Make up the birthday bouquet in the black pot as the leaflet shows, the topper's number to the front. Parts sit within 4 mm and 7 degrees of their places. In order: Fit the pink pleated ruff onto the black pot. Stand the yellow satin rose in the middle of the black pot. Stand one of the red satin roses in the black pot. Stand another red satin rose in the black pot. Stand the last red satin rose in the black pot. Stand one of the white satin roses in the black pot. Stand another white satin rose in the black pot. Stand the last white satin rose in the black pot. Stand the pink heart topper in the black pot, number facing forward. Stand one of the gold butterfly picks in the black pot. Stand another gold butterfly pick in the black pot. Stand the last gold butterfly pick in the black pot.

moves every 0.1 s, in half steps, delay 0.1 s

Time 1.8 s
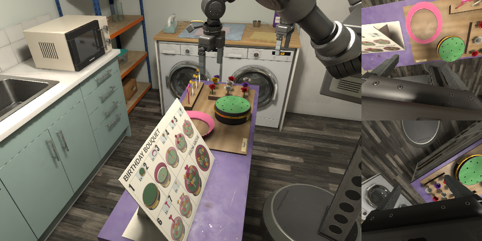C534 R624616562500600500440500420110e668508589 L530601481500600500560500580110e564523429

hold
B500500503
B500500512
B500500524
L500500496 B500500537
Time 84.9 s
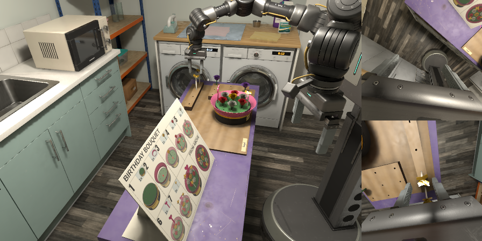C534 R518650581500600500403500526051e578564589 L580601374500600500488500599110e640523360

R501548502500500500479
R500530500
hold
hold
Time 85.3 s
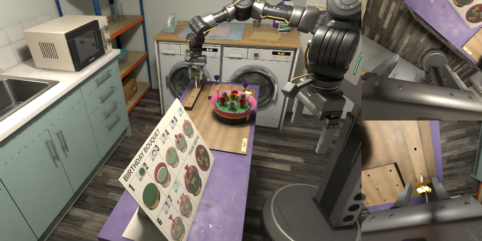C534 R518659582500600500403500526051e577569589 L580601375500600500488500599110e640523360

R502500499
hold
R500498500500500500495
R500480500
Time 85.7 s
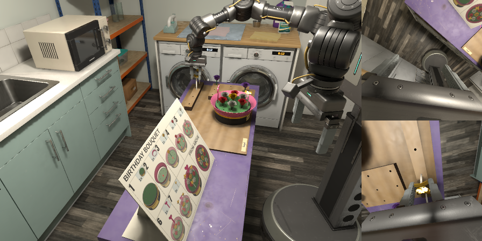C534 R518659582500600500403500526033e577569590 L580601375500600500488500599110e640523360

R500458500
R501432497500504500500
R505416493500510500500
R511402474500520500500
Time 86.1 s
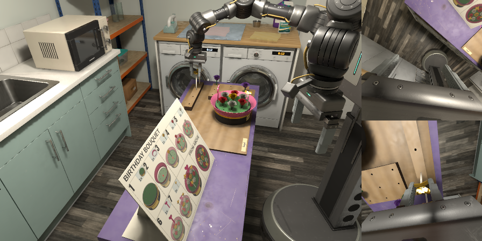C534 R518653582500600500404500527033e578565590 L580601375500600500488500599110e640523360

R521400453500530500500
R530414428500540500500e513442491
R538434410500550500500e513444486
R543446396499562498500e512442476
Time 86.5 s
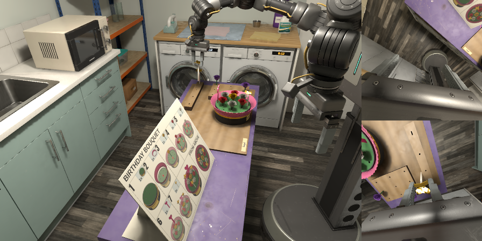C534 R522635574499600500410499544033e581554590 L580601375500600500488500599110e640523360

R545452393499574498500e511444469
R545454393499586498500e507450462
R545454393499596498500e508454460
R545454393500602500500e507454453
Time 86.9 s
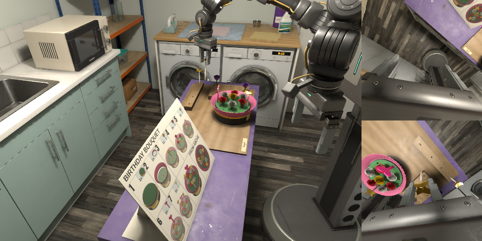C534 R530625554500600500440499580033e583543584 L580601375500600500488500599110e640523360

R544456395500604500500e509452448
R545454393500602500500e509456443
R545456393499598498500e510456438
R546464390499588498500e505470436
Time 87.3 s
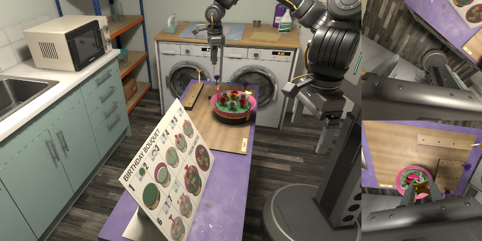C534 R539616534499600501502499600033e584534575 L580601375500600500488500599110e640523360

R544484395500578500500e502478436
R538528412500564500500e489504449
R527572436500554500500e474534464
R514604466497542499500e461560486
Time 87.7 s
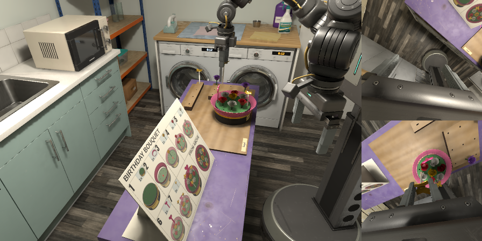C534 R547613514499600501552500585033e585530562 L580601374500600500488500599110e640523360

R503608489497532499500e458576502
R498584501498518501500e468564508
R501554502500508500500
R503524501
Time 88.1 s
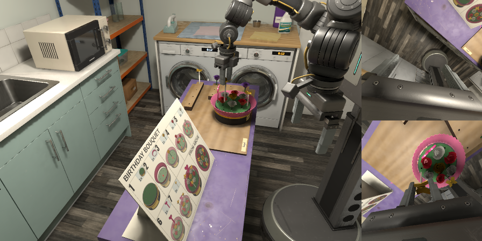C534 R549632509500600500570500571033e577543561 L580601375500600500488500599110e640523360

R502508499500502500500
hold
hold
R501500502
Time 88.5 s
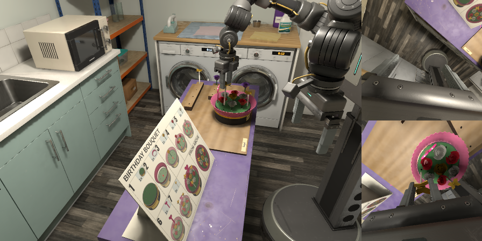C534 R549635509500600500571500570033e576545561 L580601374500600500488500599110e640523360

R501500502
R501504502
R501512502
R501522502
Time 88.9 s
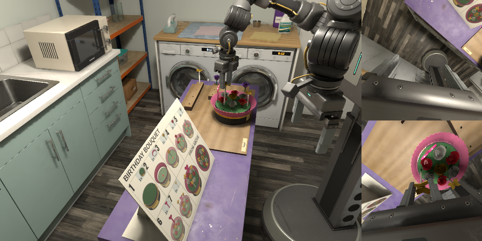C534 R549636509500600500571500570033e576545561 L580601375500600500488500599110e640523360

R499528503
R499530503
R498530501
R500534500
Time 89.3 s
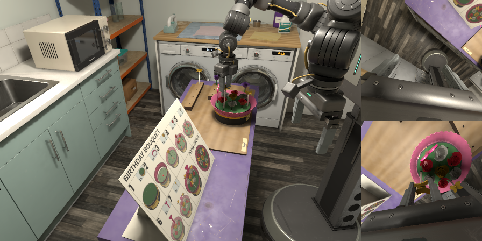C534 R549640510500600500571500570033e575548561 L580601375500600500488500599110e640523360

R500544500
R502548499
R500546500
R500534500
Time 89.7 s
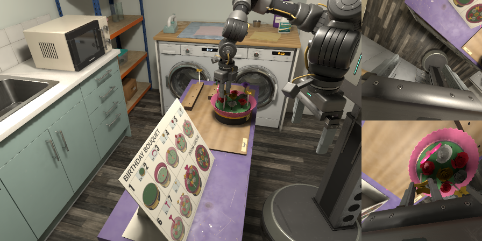C534 R549648510500600500571500570033e573554561 L580601374500600500488500599110e640523360

hold
hold
hold
R501500502500500500511
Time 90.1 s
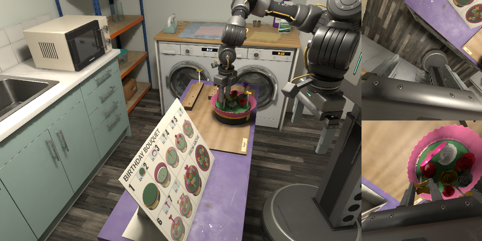C534 R549652510500600500571500570033e572557561 L580601375500600500488500599110e640523360

hold
hold
hold
R500490500
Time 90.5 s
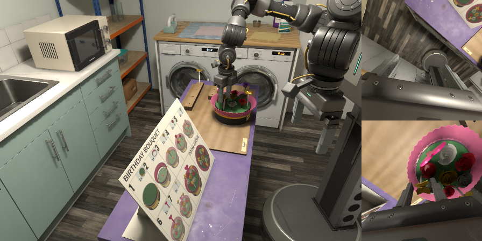C534 R549652510500600500571500570044e572557561 L580601375500600500488500599110e640523360

R502474499
R499450507500502500507e513462507
R495428521500506500500e519448519
R487432548500512500500e521456541
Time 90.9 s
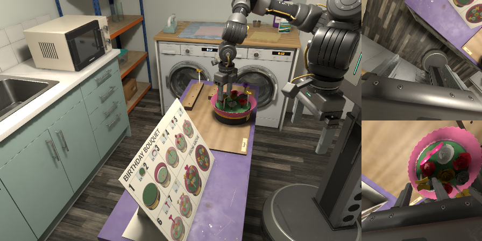C534 R549648510500600500571500570051e573553561 L580601374500600500488500599110e640523360

R478458579500518500500e519476562
R474488604500524500500e518496577
R469504613500530500500e517506579
R469510613500536500500e518514577
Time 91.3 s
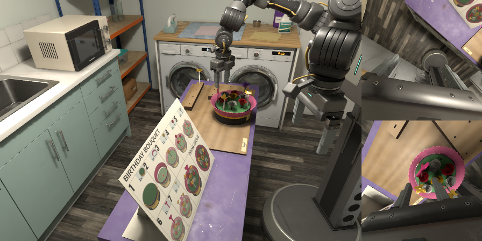C534 R545639523500600500578500562051e577548572 L580601374500600500488500599110e640523360

R470512611500540500500e518518572
R472512610500546500500e518518565
R471510612502550499500
R469510613500552500500
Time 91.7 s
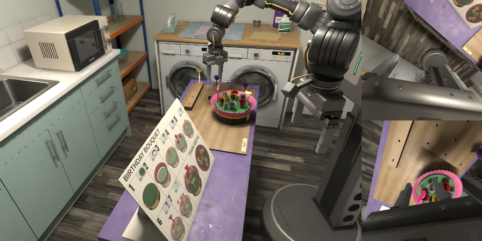C534 R539641544500600500592500540051e580551586 L580601375500600500488500599110e640523360

R468512612500552500500
R470512611501550502500
R470512611503546501500
R470510611503540501500
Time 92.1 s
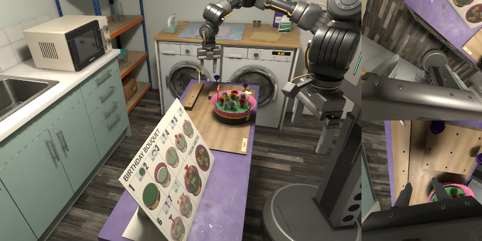C534 R533643566500600499600500506051e584555596 L580601375500600500488500599110e640523360

R472510610500534500500e507516521
R470510611500528500500e505512513
R471512612500522500500
R474516593501516502500
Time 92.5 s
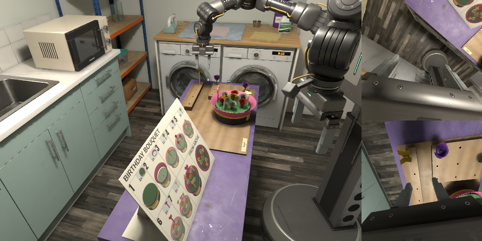C534 R527645587500600500598500482051e585558601 L580601374500600500488500599110e640523360

R482524564501512502500
R492524531
R497514508
R500504500
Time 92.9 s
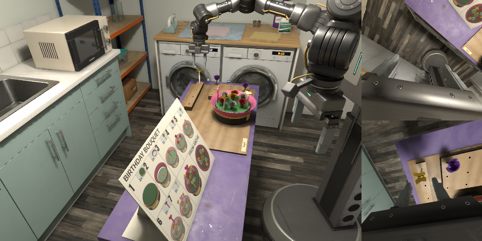C534 R524649601500600499597500474051e584563601 L580601375500600500488500599110e640523360

hold
R500500500
R500504500
R500518500
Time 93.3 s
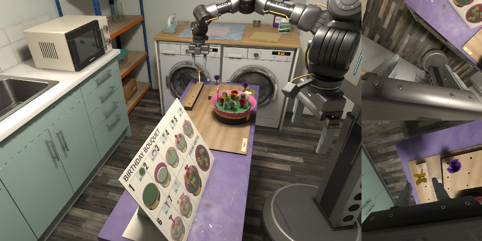C534 R524650601500600500597500474051e584563601 L580601375500600500488500599110e640523360

R501536502e495528503
R499548503e492540502
R499548503500500500479
R499532503
